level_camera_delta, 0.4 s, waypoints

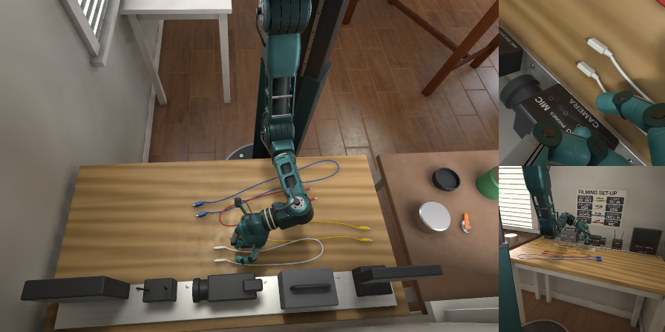R -12 879 172, -47 81 -35, 88 48 -5, 35, tips 0 30 107, 21 12 153, -21 12 153. Base. Camera 967, 3 89 46, 100 -3 0

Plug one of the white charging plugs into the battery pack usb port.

R496529493524497511499t500500499i500500500m500500500 B500500500
